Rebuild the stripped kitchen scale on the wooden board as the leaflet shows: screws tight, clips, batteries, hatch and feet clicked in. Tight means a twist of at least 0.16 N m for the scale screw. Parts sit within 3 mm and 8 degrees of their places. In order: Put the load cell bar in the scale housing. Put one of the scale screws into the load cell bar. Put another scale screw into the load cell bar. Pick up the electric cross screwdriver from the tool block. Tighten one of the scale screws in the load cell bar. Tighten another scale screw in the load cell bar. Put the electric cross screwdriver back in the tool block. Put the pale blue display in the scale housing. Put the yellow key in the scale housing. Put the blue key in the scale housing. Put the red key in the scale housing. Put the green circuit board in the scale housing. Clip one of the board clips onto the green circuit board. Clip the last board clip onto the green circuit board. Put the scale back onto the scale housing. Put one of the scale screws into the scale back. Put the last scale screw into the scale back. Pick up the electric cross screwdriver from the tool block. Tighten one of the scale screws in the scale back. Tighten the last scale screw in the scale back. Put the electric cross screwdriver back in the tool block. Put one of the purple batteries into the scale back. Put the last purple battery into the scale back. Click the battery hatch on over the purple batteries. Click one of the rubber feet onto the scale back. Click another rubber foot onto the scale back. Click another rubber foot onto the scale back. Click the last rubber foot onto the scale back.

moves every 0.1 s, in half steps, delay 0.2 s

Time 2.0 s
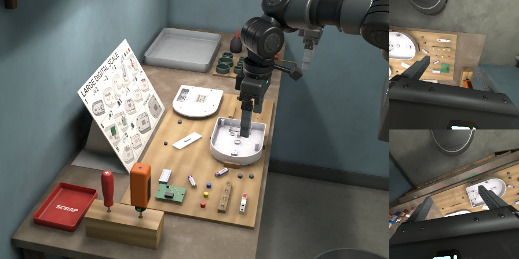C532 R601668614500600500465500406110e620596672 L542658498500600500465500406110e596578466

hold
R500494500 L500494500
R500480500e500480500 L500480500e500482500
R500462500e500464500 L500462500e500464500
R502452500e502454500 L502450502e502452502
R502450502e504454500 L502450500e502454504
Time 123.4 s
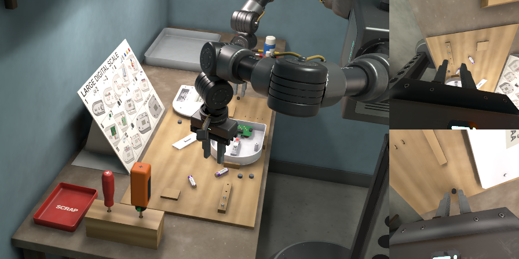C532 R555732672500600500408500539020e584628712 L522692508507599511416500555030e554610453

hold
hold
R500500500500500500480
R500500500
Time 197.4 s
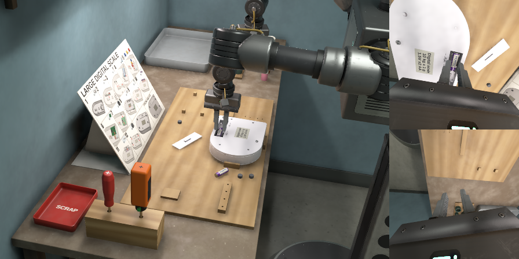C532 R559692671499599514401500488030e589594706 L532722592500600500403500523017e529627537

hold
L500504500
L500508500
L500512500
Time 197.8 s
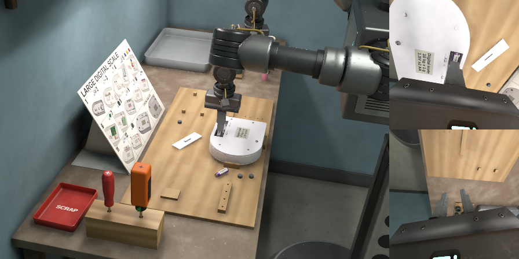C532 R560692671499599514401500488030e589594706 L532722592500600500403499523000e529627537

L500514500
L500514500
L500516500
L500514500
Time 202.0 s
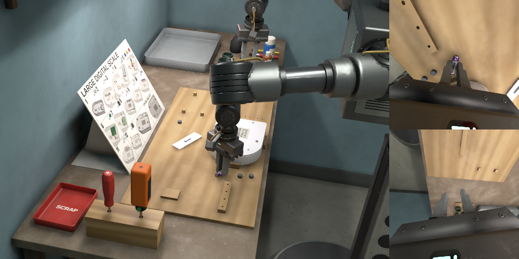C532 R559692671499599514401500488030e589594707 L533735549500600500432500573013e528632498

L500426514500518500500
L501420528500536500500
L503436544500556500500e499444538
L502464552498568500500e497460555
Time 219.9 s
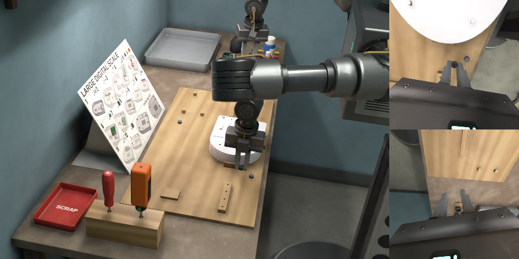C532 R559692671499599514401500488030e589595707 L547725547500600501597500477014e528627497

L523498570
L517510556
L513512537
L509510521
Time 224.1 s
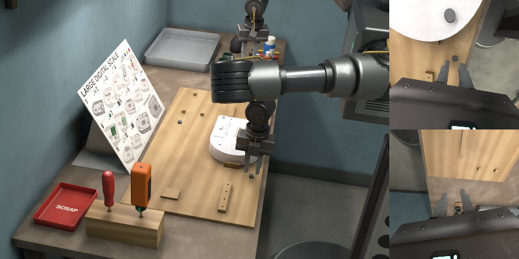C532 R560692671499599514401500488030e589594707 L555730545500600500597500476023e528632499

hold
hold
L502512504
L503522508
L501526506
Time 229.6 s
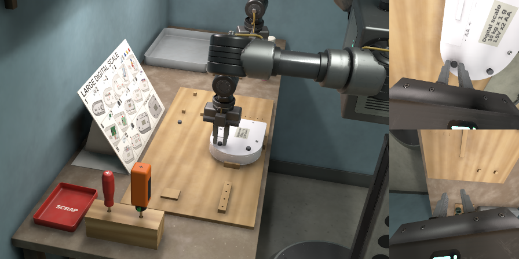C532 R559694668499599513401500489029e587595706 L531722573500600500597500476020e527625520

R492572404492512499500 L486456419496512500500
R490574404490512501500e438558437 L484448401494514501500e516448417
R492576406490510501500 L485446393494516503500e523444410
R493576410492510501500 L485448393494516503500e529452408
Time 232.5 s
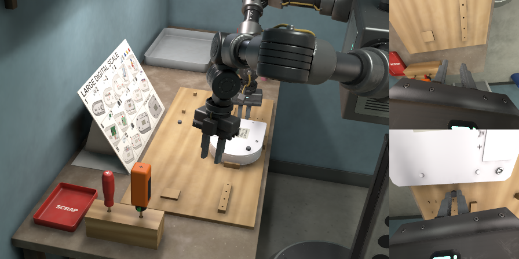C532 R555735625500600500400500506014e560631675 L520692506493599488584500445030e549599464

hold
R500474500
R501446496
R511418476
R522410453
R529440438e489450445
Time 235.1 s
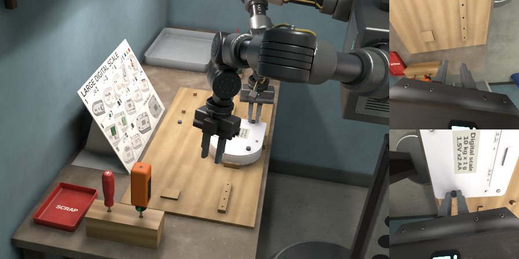C532 R562724610500600500400500506013e556622661 L520692506493599488584500445030e549599464

hold
R500504500
R500502500
R500500500500500500514
R500500500500500500506
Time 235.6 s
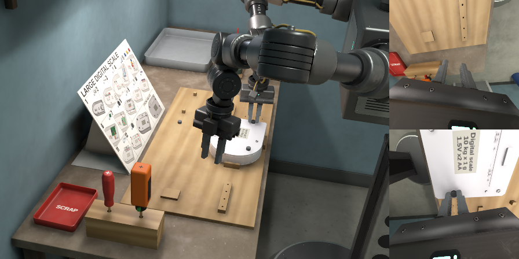C532 R562724610500600500400500506013e556622661 L520692506492599488583500444030e549599464

hold
hold
hold
hold
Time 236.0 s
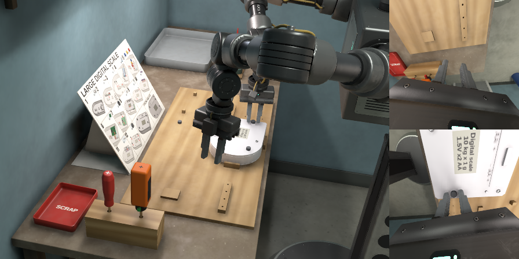C532 R561724610500600500400500506019e556622661 L520692506492599489583500444030e549599464

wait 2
R500488500
R496476500500502500503
R472472505500510500500
R447474513500522500500
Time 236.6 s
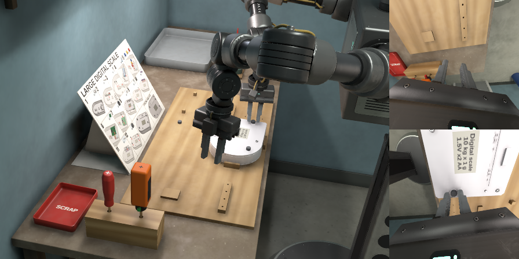C532 R561722610500600500400500506019e556622661 L520692506492599488583500444030e549599464

R418480518500534500500
R398486523500540500500
R390490524500542500500
R390494524500544500500e497504492
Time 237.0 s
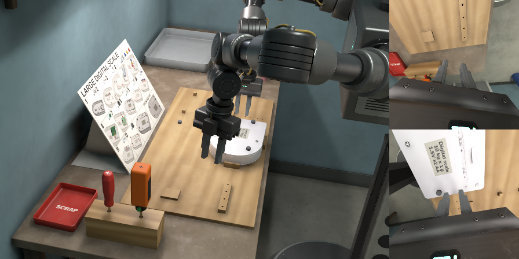C532 R548717612500600500403500525022e558618664 L520692506492599488583500444030e549599464

R394504521500544502500e493512479
R394514521500544502500e492520471
R394532523500544502500
R396544523500542502500
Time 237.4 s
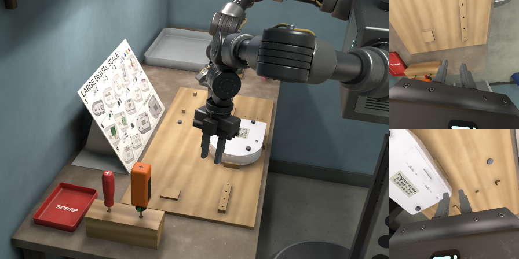C532 R525717617501600500416501554022e557619663 L520692506492599488583500444030e548599464

R410546519500534502500
R427542515500528502500
R451528510500520502500
R470518506502512502500
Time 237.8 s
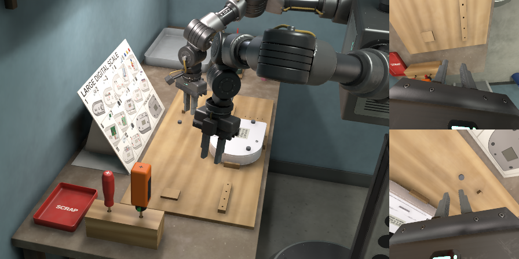C532 R505725622501600499434501575022e555629652 L520692506492599488583500444030e549600464

R486514502
R496512500
R500508500
hold
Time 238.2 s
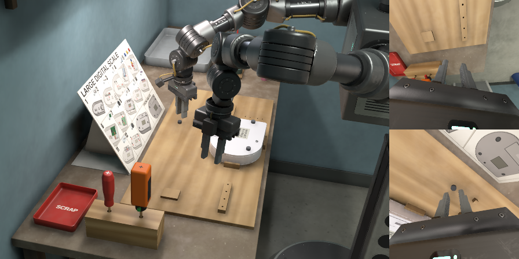C532 R499729623500600500440500580022e554636642 L520692506492599489583500444030e549600464

hold
hold
hold
R498512498
R495524495
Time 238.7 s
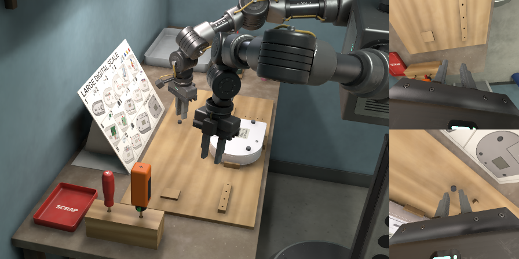C532 R499730623500600500440500580022e554637642 L520692506492599489583500444030e549600464

R495528495
R498522498
R500512500
hold
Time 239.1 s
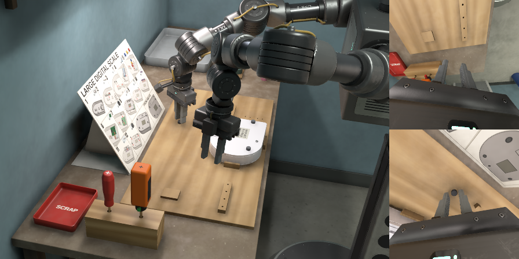C532 R499734622500600500440500580022e555641639 L520692506492599489583500444030e549600464

hold
R500500500500500500477
R500500500
hold
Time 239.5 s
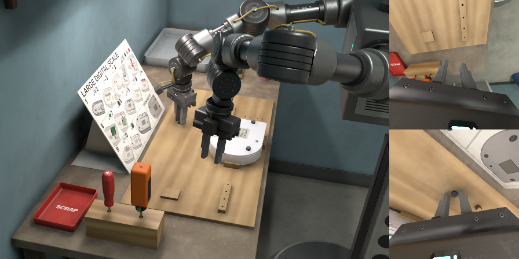C532 R499735622500600500440500580022e555642638 L520692506492599488583500444030e549600464

hold
hold
hold
R500474500
R504452500
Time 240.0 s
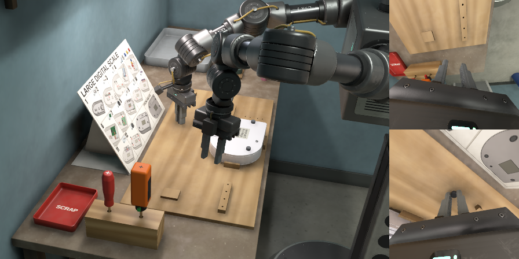C532 R499735622500600500440500580014e555642638 L520692506492599488583500444030e549600464

R524450497
R549460492
R573458487
R591454483
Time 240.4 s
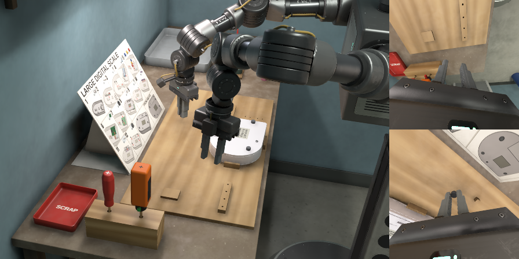C532 R502727621500600501440499580014e554635644 L520692506492599489583500444030e549600464

R600454481
R602462481
R599482482
R593500482
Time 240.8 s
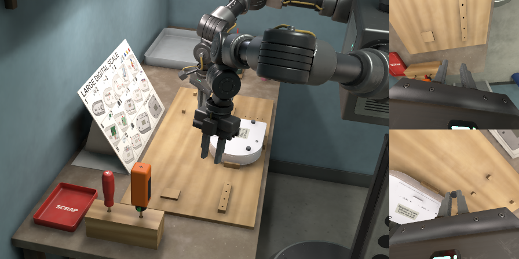C532 R518719619499600500440499580014e556625660 L520692506492599489583500444030e549600464

R579512484
R563516488
R543516493
R526512495
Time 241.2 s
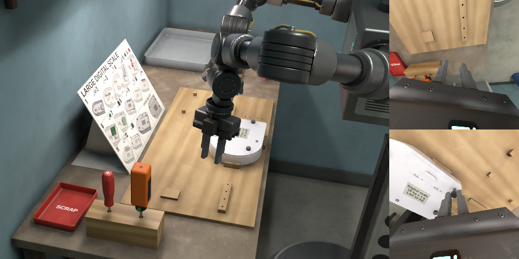C532 R538718614499600500440500580014e557625667 L520692506492599489583500444030e549600464

R512510499e498502502
R506512499e498502502
Re498502502
hold
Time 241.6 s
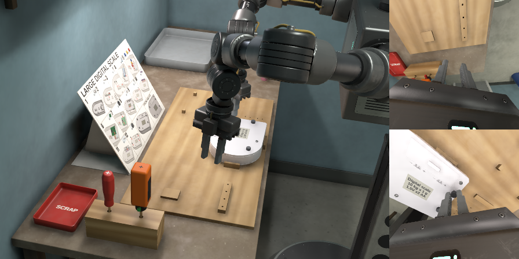C532 R543720614500600500440500580014e557627667 L520692506492599488583500444030e549599464

hold
hold
hold
R500506500
R500512500
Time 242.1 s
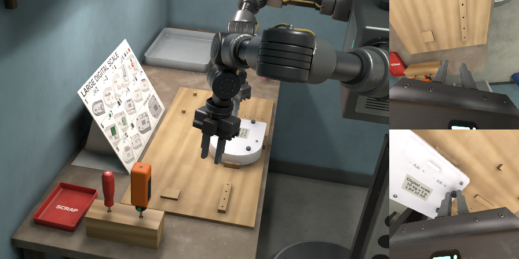C532 R543721614500600500440500580014e557627667 L520692506492599488583500444030e548599464

R500518500
R500518500
R500512500
hold
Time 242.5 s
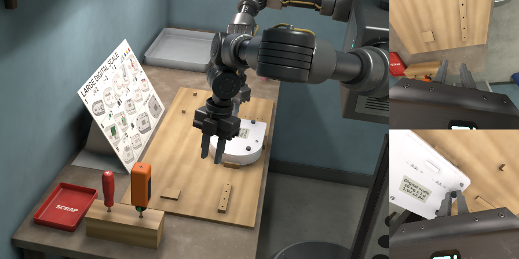C532 R543724614500600500440500580014e557629667 L520692506492599488583500444030e548599464

hold
hold
R500504500
R500500500498500500514
R500500500500500500506
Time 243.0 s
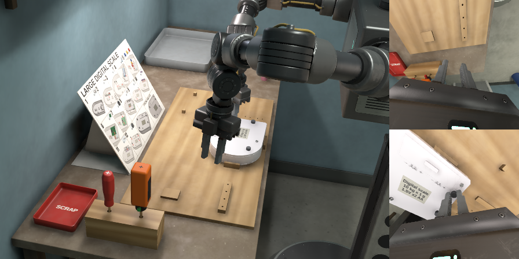C532 R543724614500600500440500580014e557629667 L520692506492599488583500444030e548599464

R500500500500500500500
hold
hold
hold
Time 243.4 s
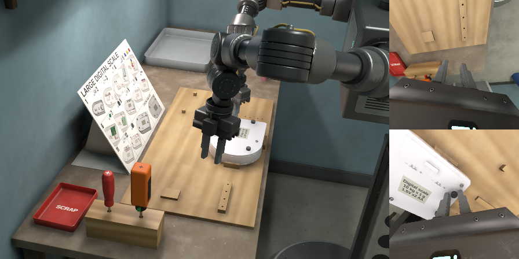C532 R543724614500600500440500580020e557629667 L520692506492599488583500444030e548599464

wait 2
R503472506e503470506
R506446515500500500540e507434511
R512434533500500500540e516424530
R518436548500500500540e522444550
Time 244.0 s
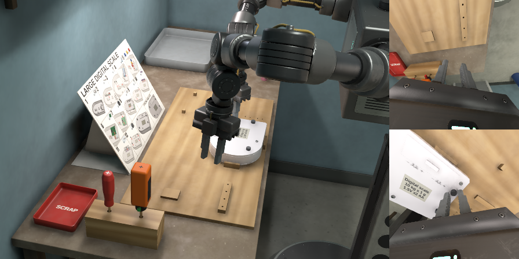C532 R543720614500600500440500580020e557627667 L520692506493599489583500444030e548599464

R519438558500500500540e528454561
R520440560500500500532e532454561
R519446556e535454556
R518448550
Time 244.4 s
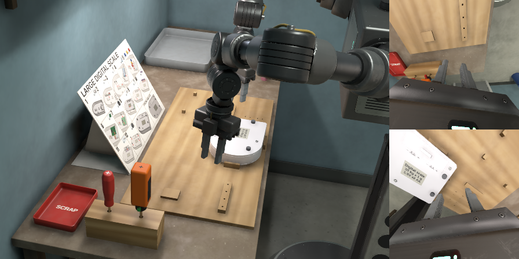C532 R547707624499600500440500580059e562614676 L520692506492599489583500444030e549599464

R513460537
R509472525500500498500e521468520
hold
R500496504
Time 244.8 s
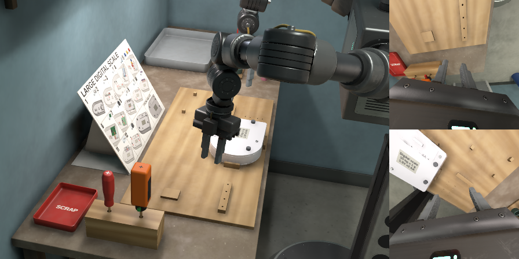C532 R550697634499600500440500580070e569606687 L520692506492599489583500444030e549599464

hold
hold
hold
hold
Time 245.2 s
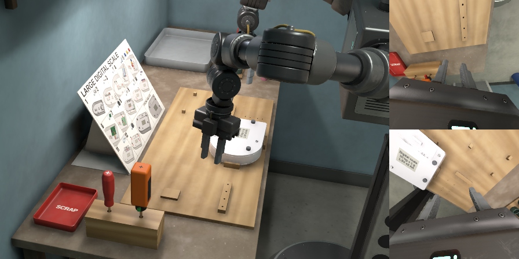C532 R550696635500600500440500580070e570603688 L520692506492599489583500444030e549599464

hold
hold
hold
hold
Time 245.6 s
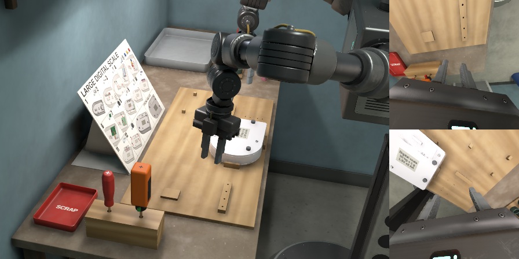C532 R551696635500600500440500580070e570603688 L520692506492599488583500444030e549599464

hold
hold
hold
hold
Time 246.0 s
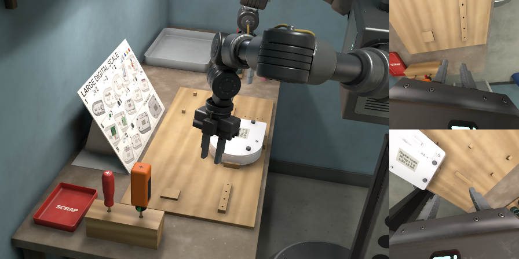C532 R550696635500600500440500580070e570603688 L520692506492599488583500444030e549599464

done
